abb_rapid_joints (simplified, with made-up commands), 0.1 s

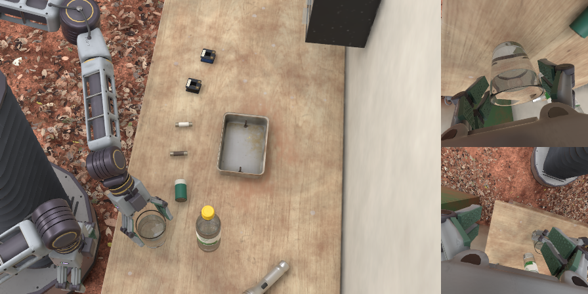R joints 90 71 -78 109 -86 101 -142, 520 -362 241, 0 0 -100, 0 100 0, 112. L joints 81 5 -97 78 -124 54 -133, 636 -198 68, 46 -34 -82, 61 79 1, 90. Torso joints 398. Camera 871 -737 1528, -5 48 -88, 99 12 1
T_ROB_R: MoveAbsJ [89.8,70.5,-78.4,108.6,-86.5,100.8,-141.6], v10, fine, tool0;
T_ROB_R: g_MoveTo 111.9;
T_ROB_L: MoveAbsJ [80.6,4.8,-96.9,78.1,-123.8,54.3,-132.9], v10, fine, tool0;
T_ROB_L: g_MoveTo 89.8;
Set_torso [398.0];

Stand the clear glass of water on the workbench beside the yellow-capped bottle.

T_ROB_R: MoveAbsJ [89.9,70.5,-78.4,108.7,-86.5,100.8,-141.5], v10, fine, tool0;
T_ROB_L: MoveAbsJ [81.3,6.0,-96.7,80.3,-123.6,55.2,-132.1], v100, fine, tool0;
T_ROB_L: g_MoveTo 105.7;
